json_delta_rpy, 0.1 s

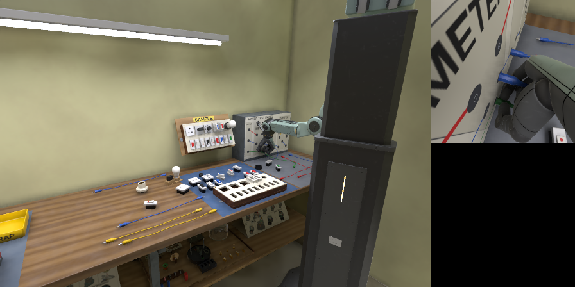R 326 610 51, -13 53 -84, 89 -32 -34, 0, tips 20 44 128, 26 68 132, 8 53 80, -14 50 71. Base. Camera -1118 -121 551, 76 59 -26, 62 -79 0

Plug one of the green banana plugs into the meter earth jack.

{"arm": {"position": {"x": 0.0, "y": -0.9, "z": 0.2}, "grip": 0.07, "thumb": {"thumb_x": 0.2, "thumb_y": -3.3, "thumb_z": 0.8}, "index": {"index_x": -0.4, "index_y": 3.0, "index_z": 0.5}, "middle": {"middle_x": 0.0, "middle_y": 0.3, "middle_z": 1.8}, "ring": {"ring_x": 0.0, "ring_y": -0.1, "ring_z": 1.5}}}
